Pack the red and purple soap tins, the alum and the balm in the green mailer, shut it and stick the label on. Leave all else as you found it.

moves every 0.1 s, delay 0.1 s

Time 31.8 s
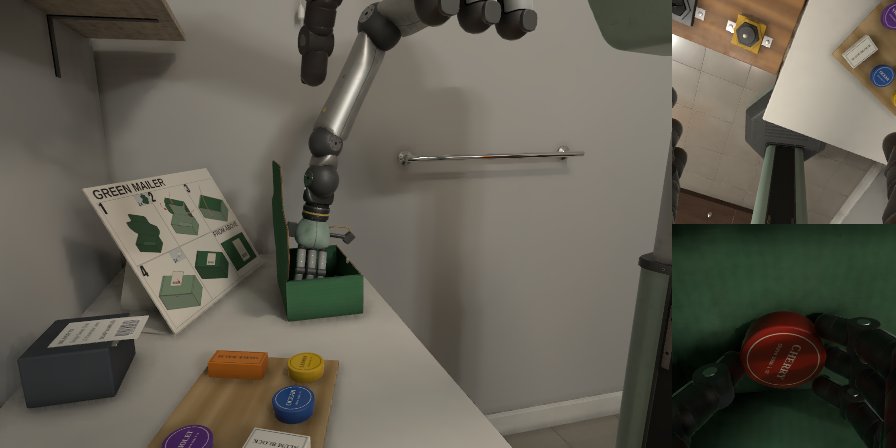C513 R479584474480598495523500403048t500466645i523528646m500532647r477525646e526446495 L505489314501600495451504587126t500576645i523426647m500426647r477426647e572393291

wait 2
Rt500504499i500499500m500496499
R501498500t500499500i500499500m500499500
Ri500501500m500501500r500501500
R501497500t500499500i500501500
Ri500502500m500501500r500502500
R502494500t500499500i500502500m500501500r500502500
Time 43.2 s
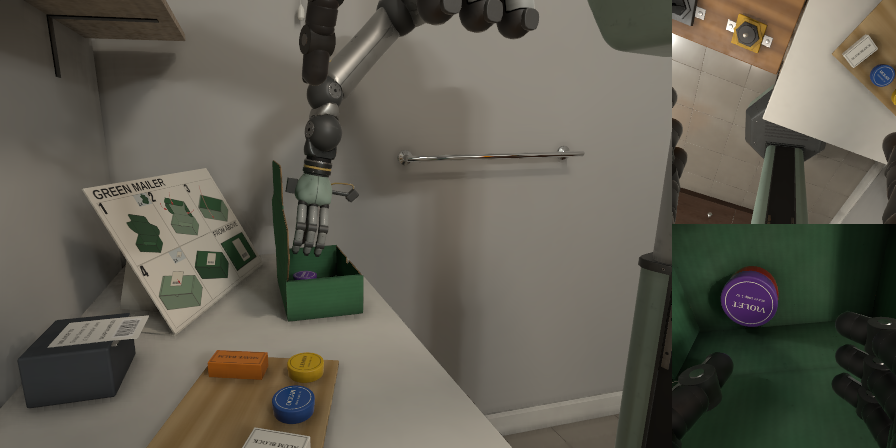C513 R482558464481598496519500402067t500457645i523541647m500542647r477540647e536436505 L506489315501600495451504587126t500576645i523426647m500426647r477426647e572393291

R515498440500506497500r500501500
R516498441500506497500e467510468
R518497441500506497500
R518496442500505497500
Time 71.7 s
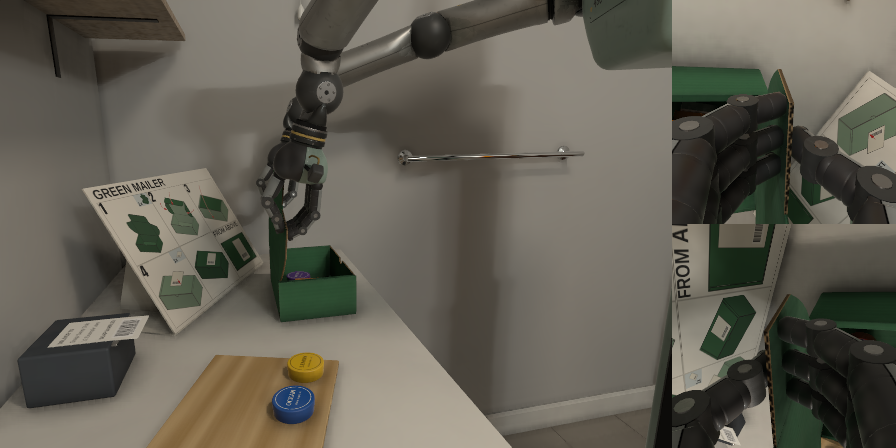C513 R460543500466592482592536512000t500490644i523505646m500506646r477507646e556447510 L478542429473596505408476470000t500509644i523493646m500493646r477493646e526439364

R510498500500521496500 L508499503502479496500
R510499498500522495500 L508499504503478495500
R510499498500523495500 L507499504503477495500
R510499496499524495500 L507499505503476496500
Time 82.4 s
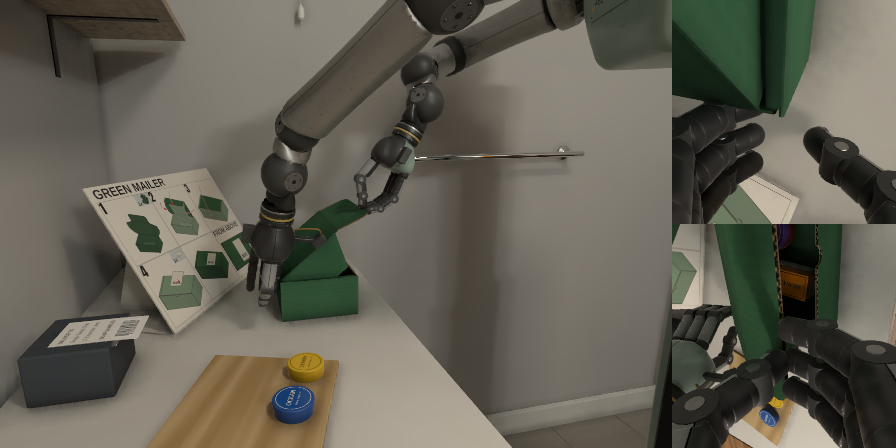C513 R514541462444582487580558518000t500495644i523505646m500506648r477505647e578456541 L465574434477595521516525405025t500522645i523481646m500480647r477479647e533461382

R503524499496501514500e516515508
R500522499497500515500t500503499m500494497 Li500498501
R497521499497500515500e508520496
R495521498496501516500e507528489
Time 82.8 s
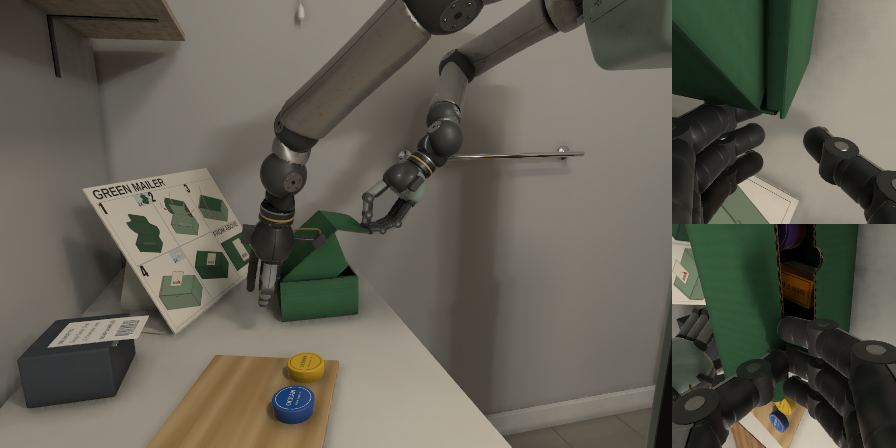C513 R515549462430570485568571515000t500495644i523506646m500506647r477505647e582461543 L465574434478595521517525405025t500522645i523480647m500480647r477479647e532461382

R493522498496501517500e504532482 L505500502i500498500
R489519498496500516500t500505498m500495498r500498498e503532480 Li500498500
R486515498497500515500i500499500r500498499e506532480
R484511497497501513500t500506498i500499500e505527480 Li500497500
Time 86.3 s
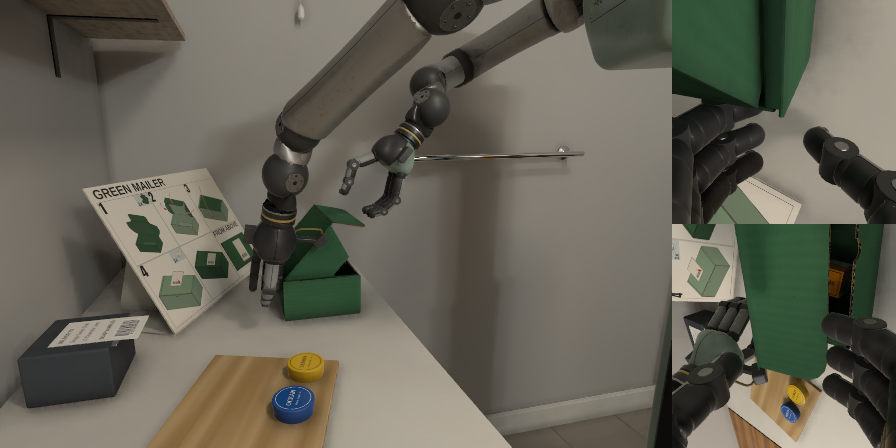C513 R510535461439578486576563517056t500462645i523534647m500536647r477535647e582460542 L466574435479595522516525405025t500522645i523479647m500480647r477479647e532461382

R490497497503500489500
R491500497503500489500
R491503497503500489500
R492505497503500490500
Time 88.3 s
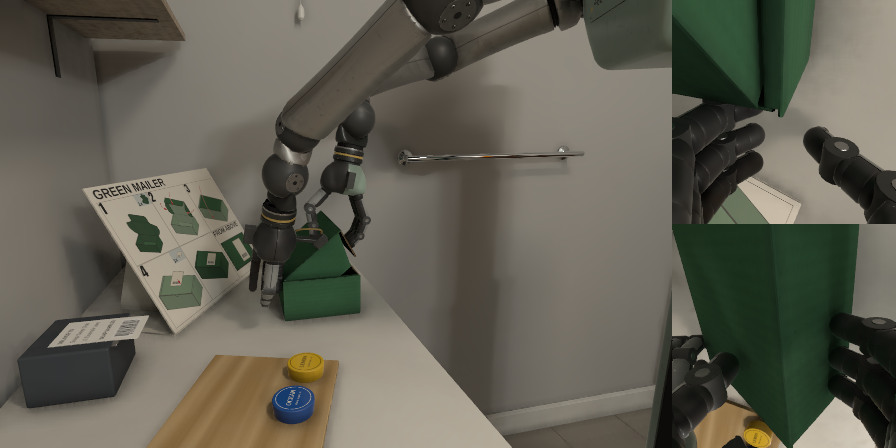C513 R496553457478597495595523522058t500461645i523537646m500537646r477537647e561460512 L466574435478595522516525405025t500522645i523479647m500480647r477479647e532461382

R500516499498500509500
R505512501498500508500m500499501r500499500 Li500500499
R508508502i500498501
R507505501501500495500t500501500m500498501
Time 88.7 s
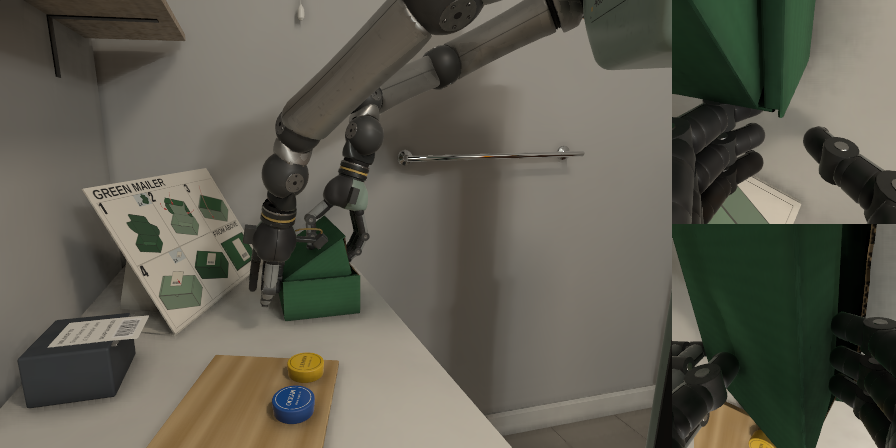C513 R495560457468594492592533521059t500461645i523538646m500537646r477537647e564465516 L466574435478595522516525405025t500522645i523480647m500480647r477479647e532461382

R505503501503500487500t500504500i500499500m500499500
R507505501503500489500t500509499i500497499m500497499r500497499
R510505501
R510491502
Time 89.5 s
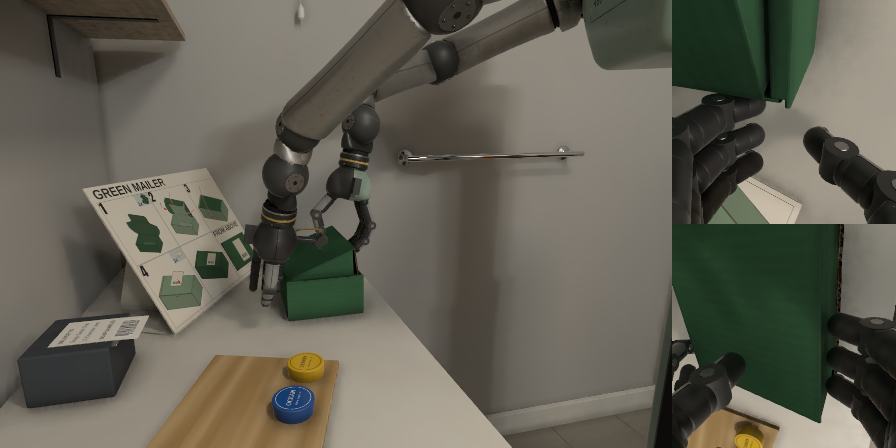C513 R498555458479598495595521522051t500466644i523535646m500535646r477535646e561461513 L466574435478595522516525405025t500522645i523480646m500480647r477479647e532461382

R483516497r500501500 L503500499500500500500
R489522499t500498500i500497500m500497500r500497500 Li500499501
R494522499i500494500m500493500r500492500 Li500498501
R496518498i500491499m500490500r500488500
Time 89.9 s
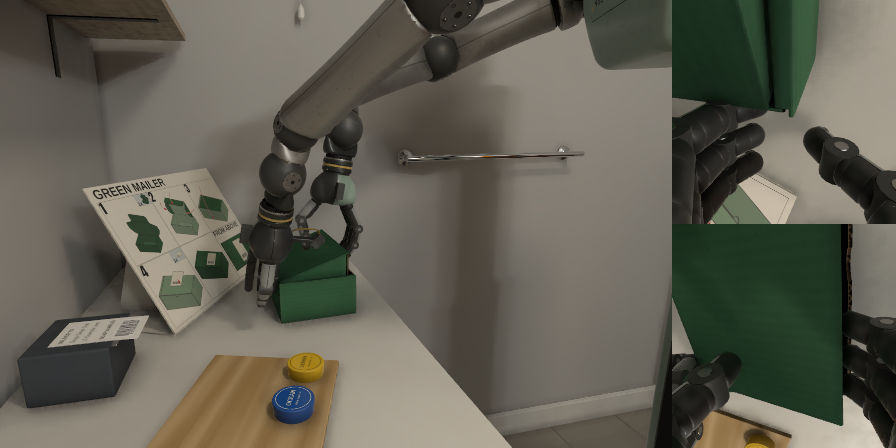C513 R492559458482598496596519523064t500463645i523543647m500544647r477546647e559462504 L464574433477595521517525405025t500522645i523482646m500480647r477479647e532461382

R495513498i500490499m500488499r500486500 L509501505i500496501
R495507497i500488499m500486499r500484500 Li500495501
Ri500488499m500485499r500482499 Li500494501
R495503497499501503500i500487499m500484499r500481499 Li500494501
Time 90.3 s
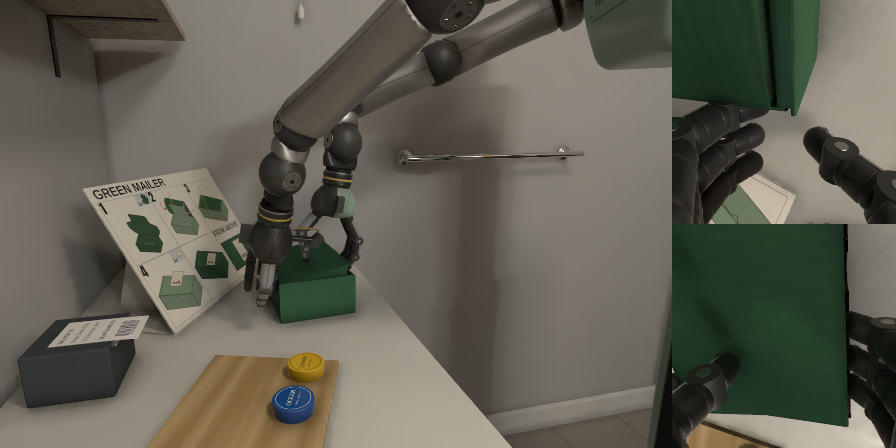C513 R492564458482598496596518523064t500462645i523542647m500544646r477546646e559464502 L464573433477595521518525405025t500522645i523483646m500480647r477479647e532461382

Ri500487499m500484499r500480499 Li500493501
Ri500487499m500483499r500479499
Rm500483499r500479499 Li500493501
R493502496i500488499m500484499r500479498 Li500492501
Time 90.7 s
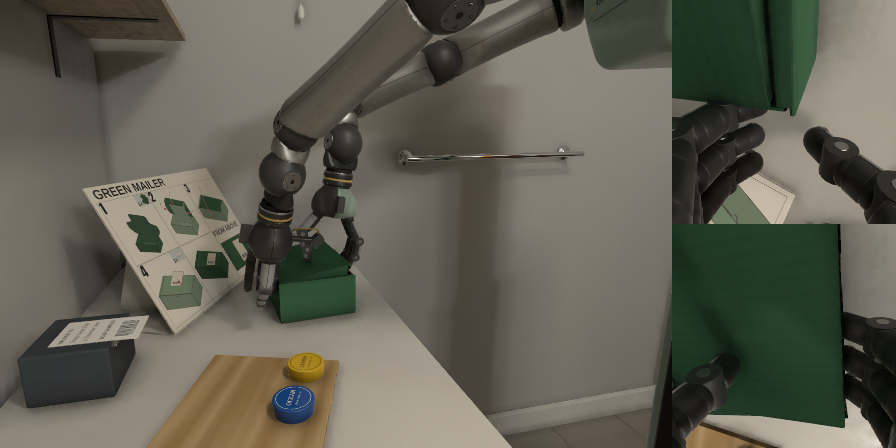C513 R492565459483598496596518523060t500462645i523538646m500539646r477541646e559464502 L464573433477595521518525405025t500522645i523482647m500480647r477479647e533461382

Rm500484499r500479498
R494502496m500484498r500479498 Li500491501
R502500500r500479498
R511498504
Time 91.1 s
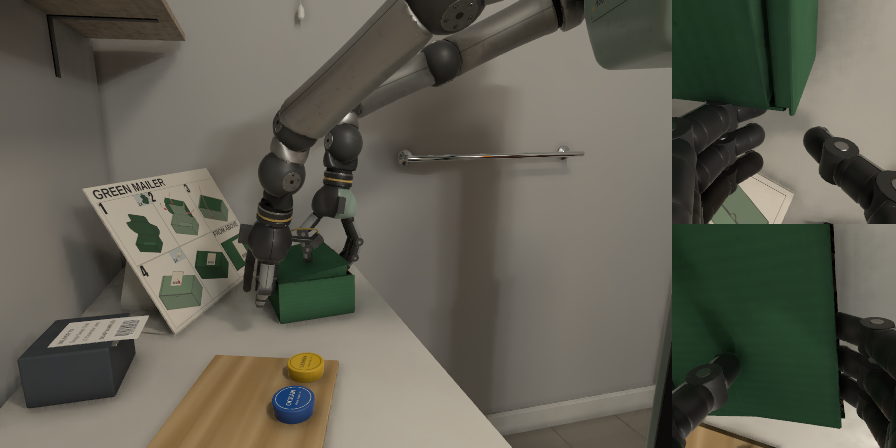C513 R493565459483598496596517523057t500462645i523536646m500537646r477539646e559464502 L464573433477595520518525405025t500522645i523481647m500480647r477479647e533461382

R516497509r500482497
R519496511i500497500m500492499
R518497512i500505501m500496500r500491498
R516500511i500508501m500506501r500496499 Li500498500
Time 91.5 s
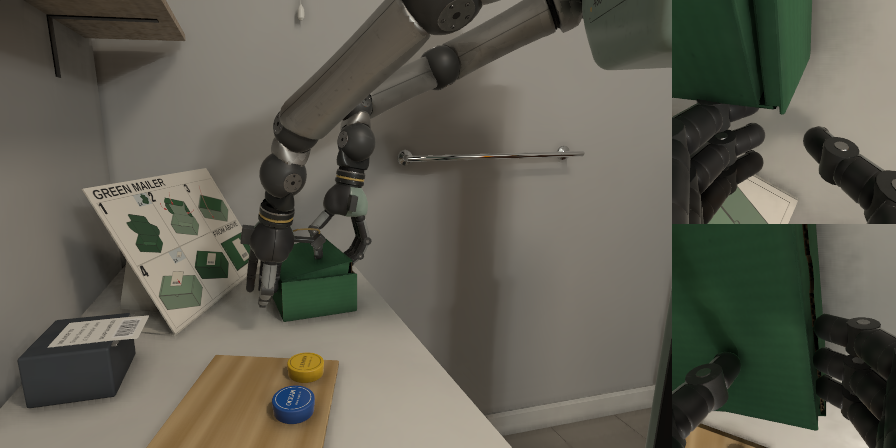C513 R499564462480598495595520522045t500462645i523527646m500525645r477525645e563465513 L466574434478595521517525405025t500522645i523476647m500480647r477479647e532461382

R510505506i500508501m500511502r500504501
R505510502i500505500m500511501r500513502 Li500501500
R503513501r500514502 Li500503500
R503512500 Li500504499
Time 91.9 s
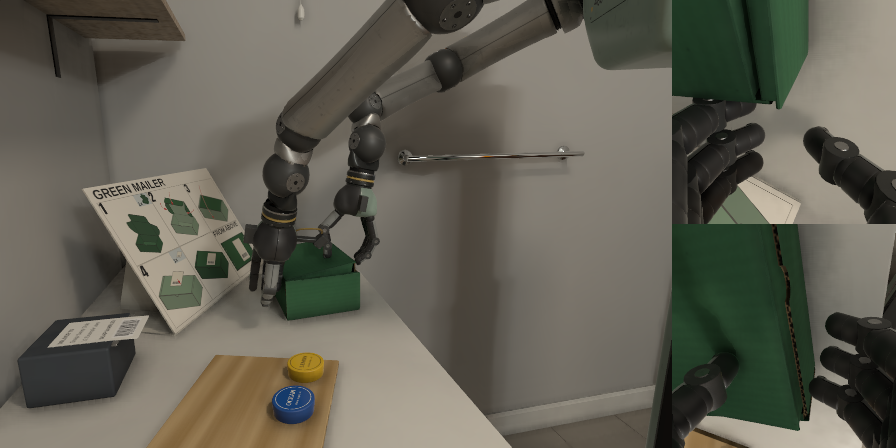C513 R503566465479598495595521522055t500461645i523535647m500533647r477526645e566466517 L466574435478595521516525405025t500522645i523474647m500480647r477479647e532461382

R502507500r500506500 Li500504499
Li500503500
Rt500502500 Li500502500
hold
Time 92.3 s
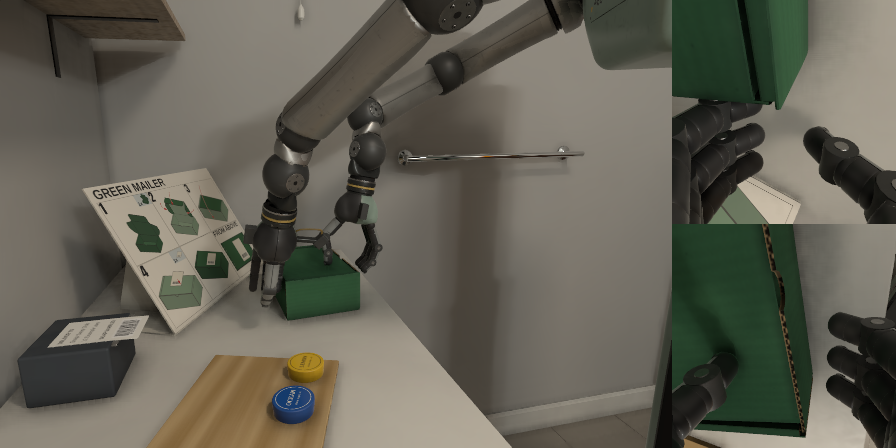C513 R503569465479598495595521522058t500461645i523536646m500536646r477537646e566468517 L466574435478595521516525405025t500522645i523479647m500480647r477479647e532461382

Li500501500
Rt500503500
R502497501 L501496499t500502500i500499500m500498500r500498500
R506484503 L498482497t500503500i500498500m500497500
R508469507500501498500 L496466495
R502464520498504493500t500499500 L500455492e487466478
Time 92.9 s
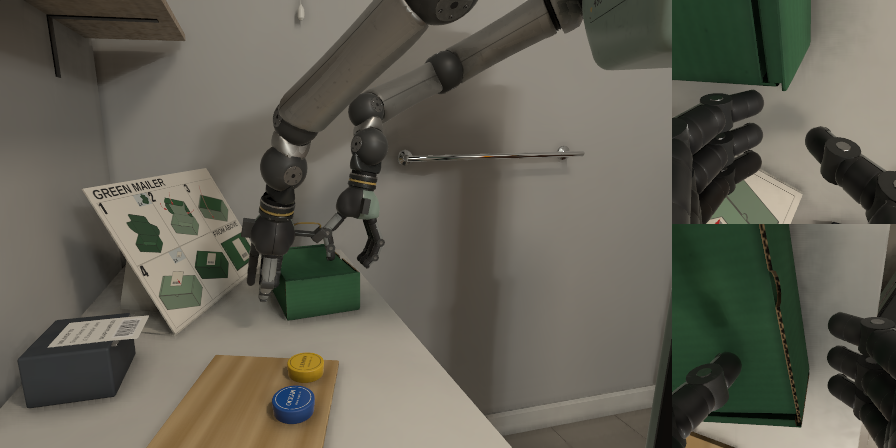C513 R505565466480598495595521522056t500463645i523536646m500536646r477537646e567467519 L465569434478595521516525405028t500524645i523478647m500478647r477478647e531459380

R495468530496506489500t500499500 L507452491501500499500e488463473
R491476531496506489500 L514461492
R491482525496505490500 L518473495499500500500
R495490514498503494500 L513486498
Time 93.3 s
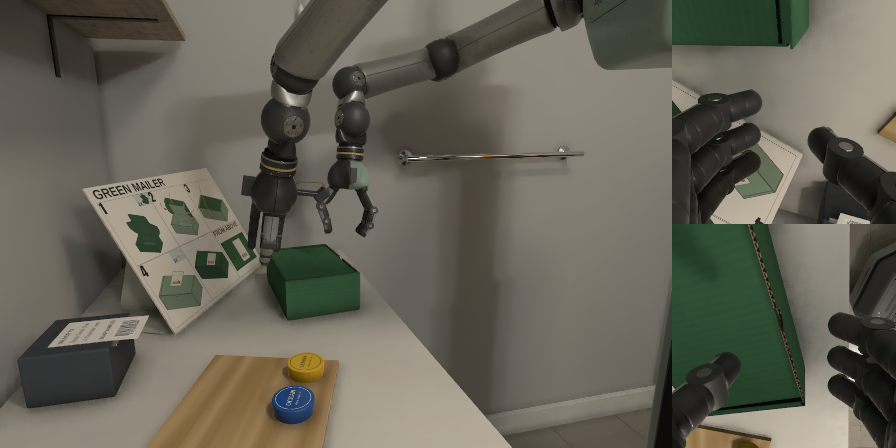C513 R503553478494599491599508513056t500462645i523536646m500536646r477537646e566459523 L469551431478595522516526405030t500525645i523477647m500477647r477478647e526443367

R500496505
hold
R501499500500500500500
hold
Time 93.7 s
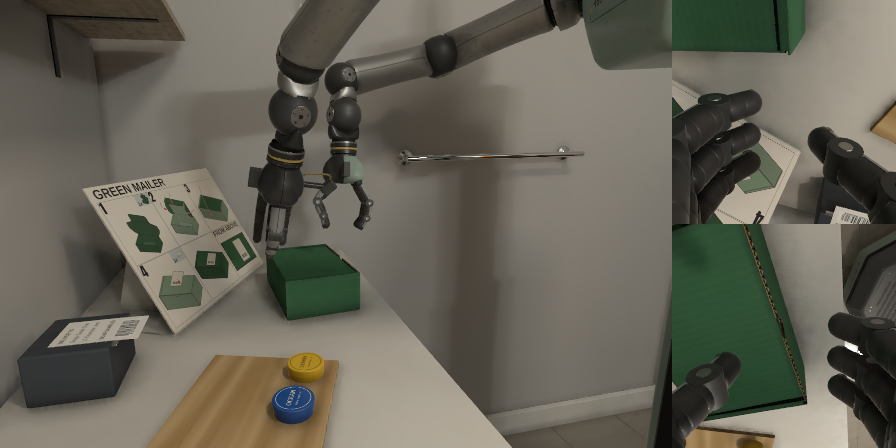C513 R502551481497599490599504511056t500462645i523536646m500536646r477537646e565457523 L470549431478595521516525404030t500525645i523477647m500477647r477478647e526441364

hold
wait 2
L501499500
L501499501
hold
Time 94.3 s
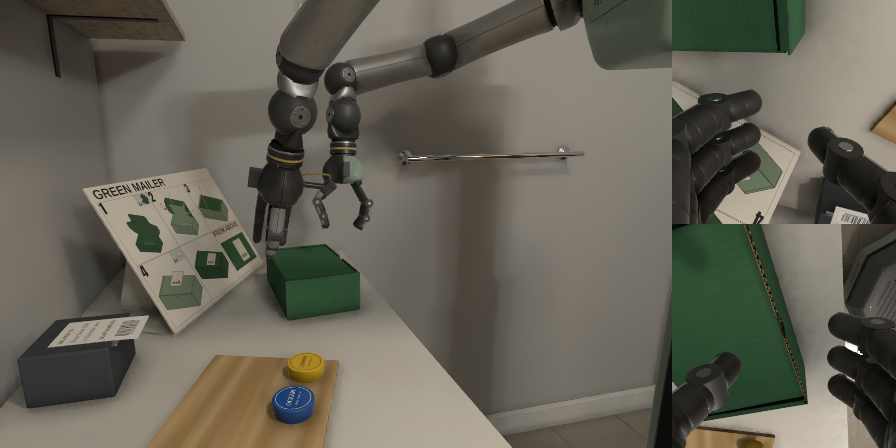C513 R501551480497599490599504511056t500462645i523536646m500536646r477537646e564457522 L470549431478595521516525404030t500525645i523477647m500477647r477478647e526441364

hold
hold
R502499500 B501496497
B504484488
B507469477
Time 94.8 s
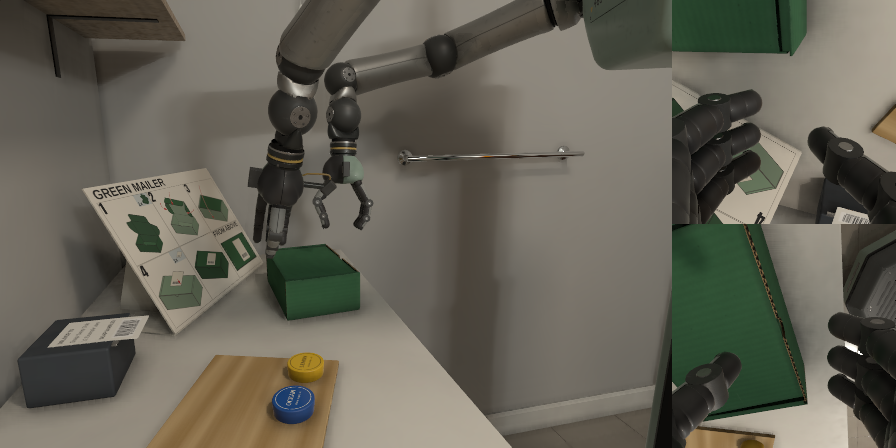C513 R502551482497599490599504510056t500462645i523536646m500536646r477537646e566457527 L470549433478595522515525404031t500525645i523477647m500477647r477478647e525441369

B508458469
B509456467
B508463472
B505476482
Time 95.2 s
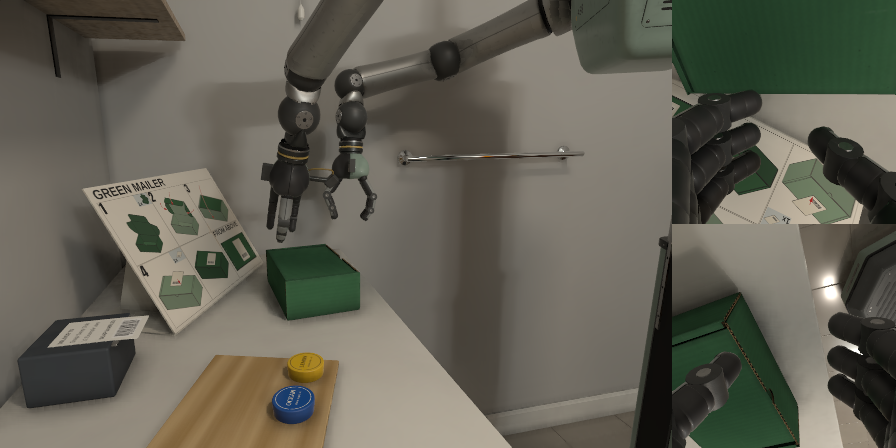C513 R509552515496599489600504501056t500462645i523536646m500536646r477537646e577457552 L473549469480595523506524403031t500525645i523477647m500477647r477478647e521441398

hold
hold
hold
R500500501
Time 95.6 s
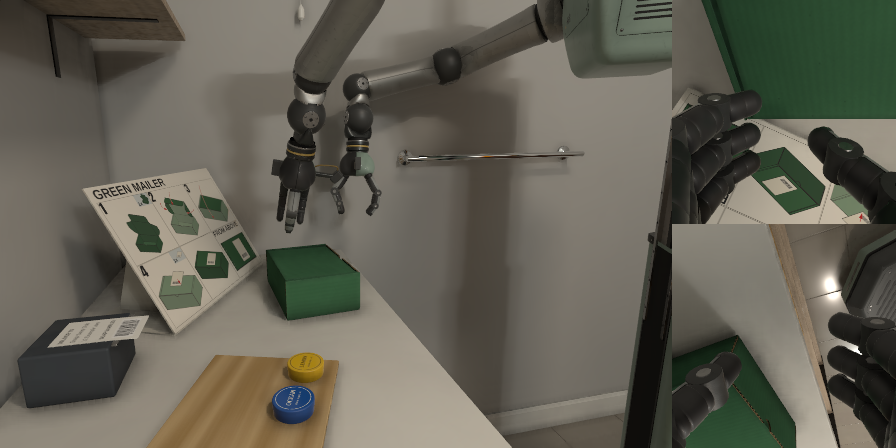C513 R511551520495599490600504499056t500462645i523536646m500536646r477537646e578457554 L474549475481595523505525403031t500525645i523477647m500477647r477478647e521440401

hold
hold
hold
hold
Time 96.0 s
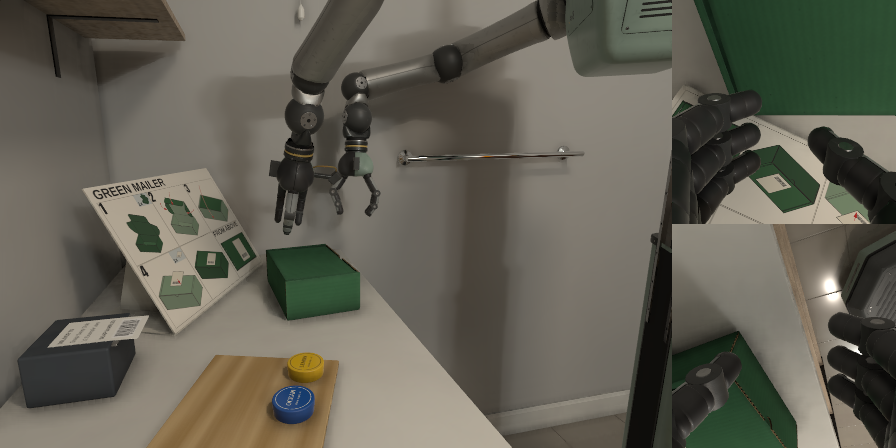C513 R510551520496599490600504499056t500462645i523536646m500536646r477537646e578457554 L473549475481595523505525403031t500525645i523477647m500477647r477478647e521441402

hold
hold
L488505487506488505500
L476510475513475510500
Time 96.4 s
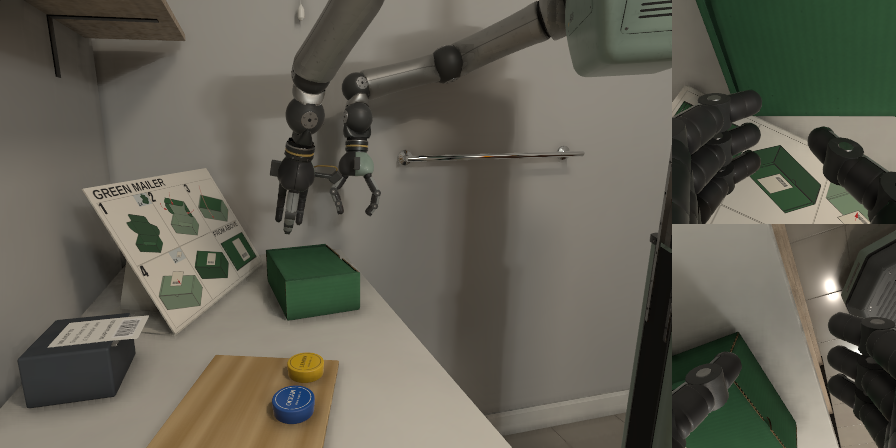C513 R510551520496599490600504499056t500462645i523536646m500536646r477537646e578457554 L474549474481595524505525403031t500525645i523477647m500477647r477478647e521441401

L473511459515470512500
L474508448515469513500e507518453
L476506443514469513500
L478505443514469513500
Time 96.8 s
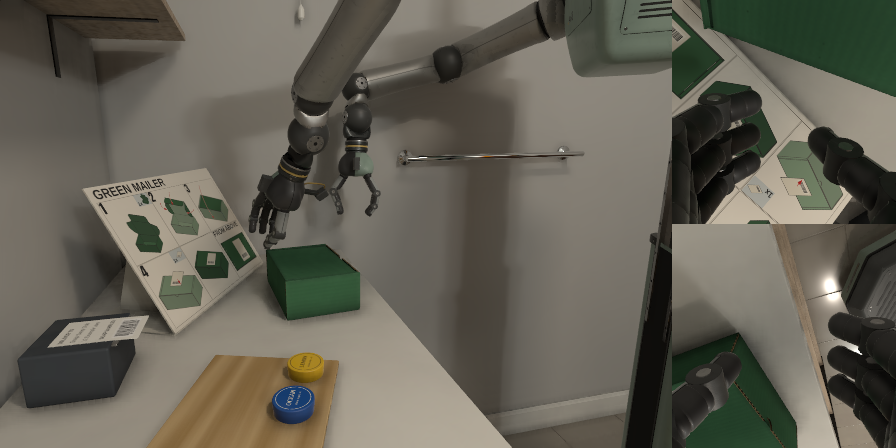C513 R510551520496599490600504499056t500462645i523536646m500536646r477537646e578457554 L461554459455585528537546419031t500525645i523477647m500477647r477477647e523448382

L480506443513469513500e514520468
L480505444513470513500e513519477
L480506445514470513500e513521484
L479507444514469514500e512523492
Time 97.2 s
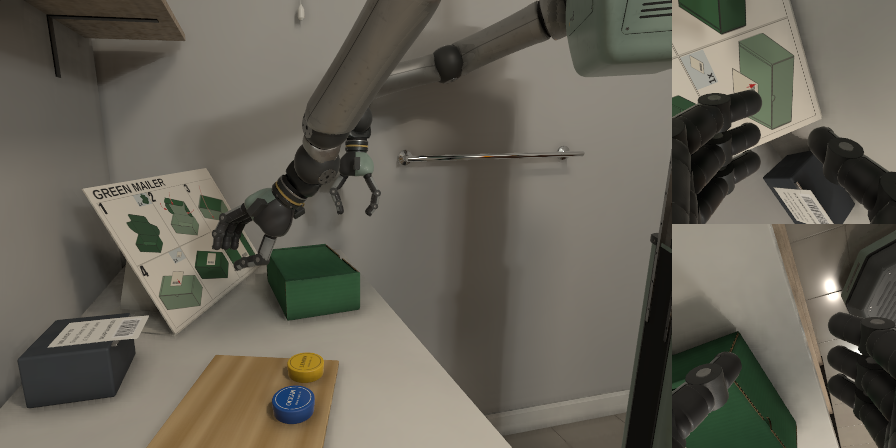C513 R510551520496599490600504499056t500462645i523536646m500536646r477537646e578457554 L450556430427567514558571459031t500525645i523477647m500477647r477477647e530458364

L480506444513469514500e511524498
L483505445512471513500e510523501
L487507450510476511500e508520504
L488509458507482509500e506519509
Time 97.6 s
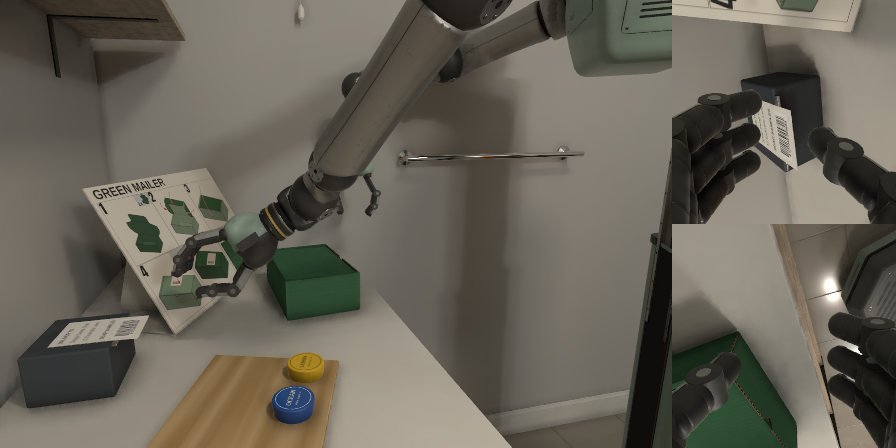C513 R510551520496599490600504499056t500462645i523536646m500536646r477537646e578457554 L441559408416553492554584496031t500525645i523477647m500477647r477477647e534465363

L486514474503490506500
L485516489
L491510498
hold
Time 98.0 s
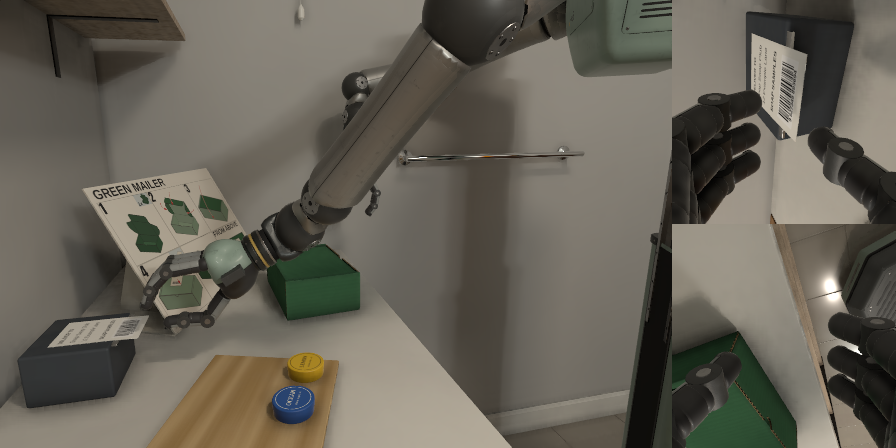C513 R510551520496599490600504499056t500462645i523536646m500536646r477537646e578457554 L434565395414547480545588511031t500525645i523477647m500477647r477477647e536473368

hold
hold
hold
L501499501
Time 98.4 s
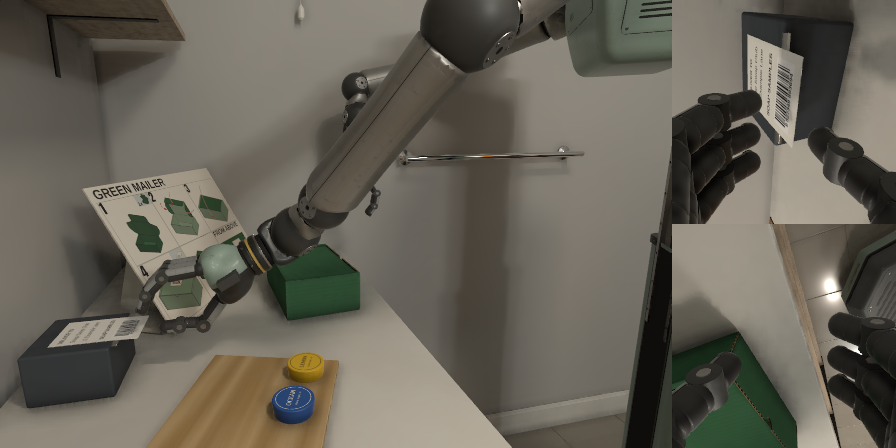C513 R510551520496599490600504499056t500462645i523536646m500536646r477537646e578457554 L434566395414547480546588510031t500525645i523477647m500477647r477477647e536474369

L497502501
L491508500
L488510499
L487508498
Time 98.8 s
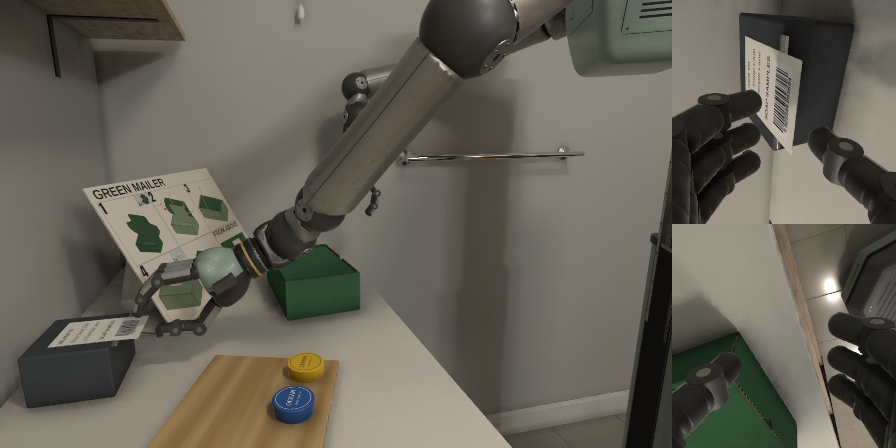C513 R510551520496599490600504499056t500462645i523536646m500536646r477537646e578457554 L431568395414547480546588510031t500525645i523477647m500477647r477477647e536476373

L487504497
L488501497
L492499498
hold
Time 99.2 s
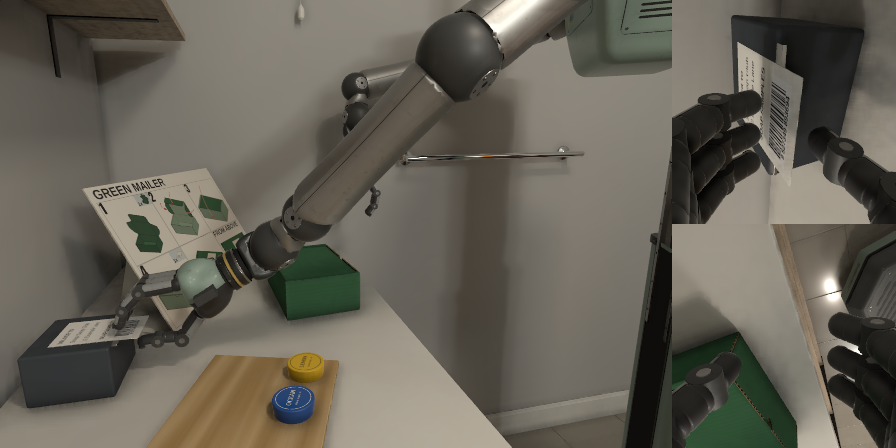C513 R510551520496599490600504499056t500462645i523536646m500536646r477537646e578457554 L425571394414547480546588510031t500525645i523477647m500477647r477477647e537481383

L501497500
hold
hold
Lt500493501m500505501
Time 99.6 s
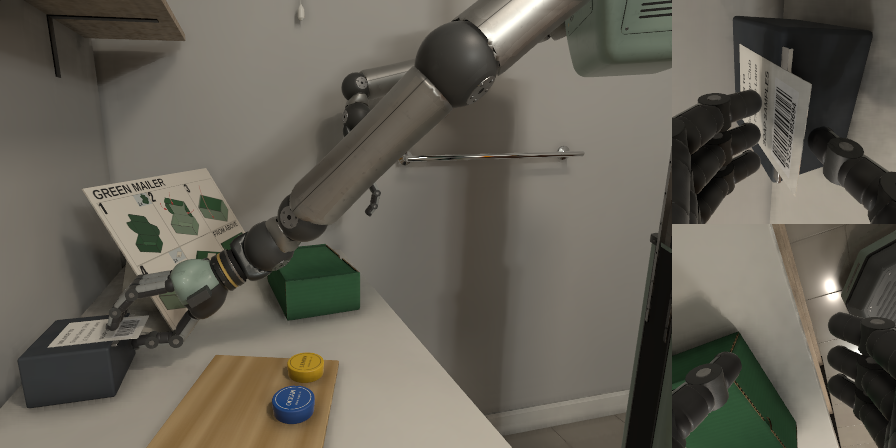C513 R510551520496599490600504499056t500462645i523536646m500536646r477537646e578457554 L423571393414547480546588510031t500525645i523477647m500477647r477477647e538482386

Lt500490499m500508498
Lt500489498m500508498
Lt500488497m500508498
Lt500489497m500508497
